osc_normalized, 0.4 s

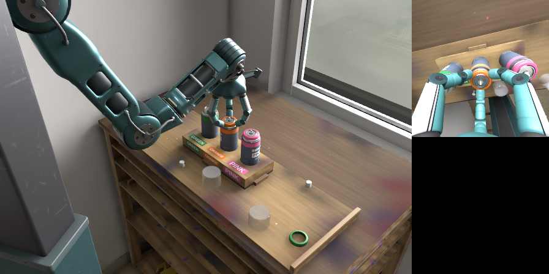R 452 -227 140, 4 -3 -100, -95 -30 -3, 36, tips 0 -25 150, 22 13 150, -24 14 150. Base. Camera -454 -481 769, 76 27 -59, 32 -95 -2

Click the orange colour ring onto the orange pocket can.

[0.001, 0.002, 0.071, 0.000, 0.000, 0.000, 0.72, 0.000, 0.000, 0.000, 0.000, 0.000, 0.000, 0.000, 0.000, 0.000, 0.000, 0.000, 0.000]
